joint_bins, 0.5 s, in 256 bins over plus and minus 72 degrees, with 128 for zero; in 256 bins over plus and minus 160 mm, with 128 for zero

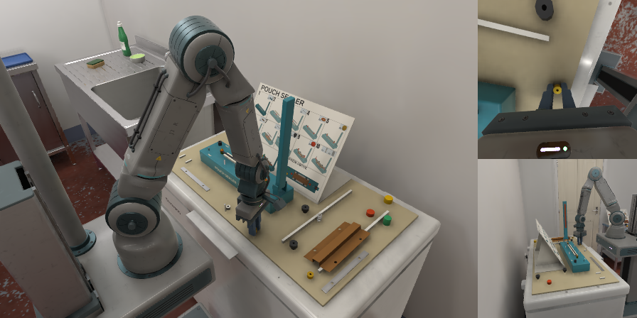R joints 30 25 18 145 -33 14 -90, 346 -72 25, 0 0 -100, -95 -31 0, 16. Torso joints 552. Base. Camera -73 -601 764, 48 66 -58, 78 -62 -6

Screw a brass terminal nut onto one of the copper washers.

131 122 142 128 132 136 120 17 128 128 128 128
